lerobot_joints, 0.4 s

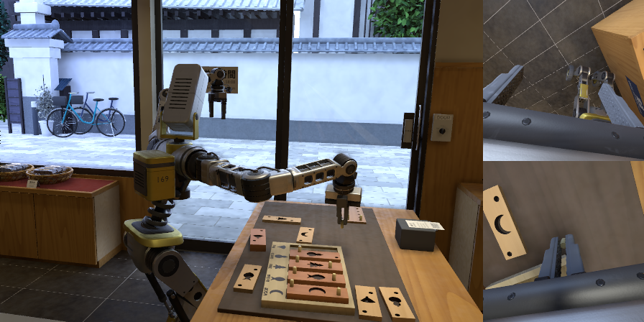R joints 91 95 -81 82 -78 89 -49, 366 -565 950, 23 18 -96, 60 -80 0, 9. L joints -26 142 40 59 130 -113 7, 432 377 1220, 0 0 -100, 0 -100 0, 110. Torso joints 341. Base. Camera -669 -1504 1403, 55 82 -19, 83 -55 2
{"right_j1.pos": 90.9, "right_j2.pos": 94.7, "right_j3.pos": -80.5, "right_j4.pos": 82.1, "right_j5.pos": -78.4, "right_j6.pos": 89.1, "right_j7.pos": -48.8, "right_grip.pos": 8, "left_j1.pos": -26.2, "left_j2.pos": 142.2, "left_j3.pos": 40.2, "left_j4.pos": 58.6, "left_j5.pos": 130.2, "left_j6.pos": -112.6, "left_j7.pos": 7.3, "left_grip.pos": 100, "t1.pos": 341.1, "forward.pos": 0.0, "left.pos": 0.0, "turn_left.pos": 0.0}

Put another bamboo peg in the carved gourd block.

{"right_j1.pos": 93.6, "right_j2.pos": 104.4, "right_j3.pos": -80.8, "right_j4.pos": 74.5, "right_j5.pos": -78.5, "right_j6.pos": 95.3, "right_j7.pos": -65.2, "right_grip.pos": 0, "left_j1.pos": -26.3, "left_j2.pos": 142.7, "left_j3.pos": 40.3, "left_j4.pos": 57.5, "left_j5.pos": 130.3, "left_j6.pos": -113.2, "left_j7.pos": 6.8, "left_grip.pos": 100, "t1.pos": 337.5, "forward.pos": -0.3, "left.pos": -0.1, "turn_left.pos": 0.0}
